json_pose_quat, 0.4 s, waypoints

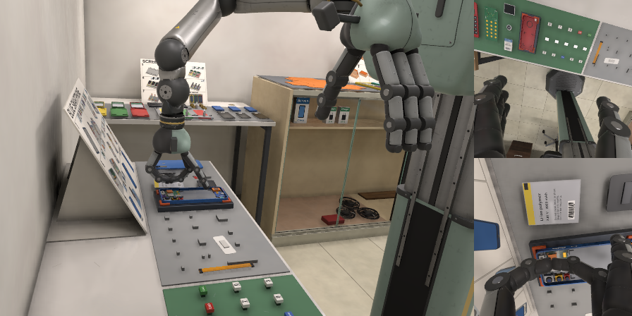R 475 -340 904, 0 1 -100, -98 20 0, 0, tips 0 -9 128, 23 87 141, 0 4 129, -23 89 140. L 409 197 1191, 0 0 -100, 0 -100 0, 126, tips 0 76 145, 23 -74 147, 0 -74 147, -23 -74 147. Base. Camera 769 556 1282, -45 -84 -30, -89 44 9
{"right": {"position": [0.475, -0.340, 0.904], "rotation": [0.001, -0.632, 0.775, 0.003], "gripper": 0.000, "thumb": [0.000, -0.009, 0.128], "index": [0.023, 0.087, 0.141], "middle": [0.000, 0.004, 0.129], "ring": [-0.023, 0.089, 0.140]}, "left": {"position": [0.409, 0.197, 1.191], "rotation": [0.001, -1.000, 0.000, 0.002], "gripper": 0.126, "thumb": [0.000, 0.076, 0.145], "index": [0.023, -0.074, 0.147], "middle": [0.000, -0.074, 0.147], "ring": [-0.023, -0.074, 0.147]}, "base": [0.000, 0.000, 0.000]}

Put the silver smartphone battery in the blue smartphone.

{"right": {"position": [0.467, -0.366, 0.908], "rotation": [0.001, -0.828, 0.560, 0.002], "gripper": 0.052, "thumb": [0.000, -0.036, 0.132], "index": [0.023, 0.103, 0.129], "middle": [0.000, 0.035, 0.133], "ring": [-0.023, 0.103, 0.129]}, "left": {"position": [0.408, 0.197, 1.191], "rotation": [0.001, -1.000, 0.000, 0.001]}}
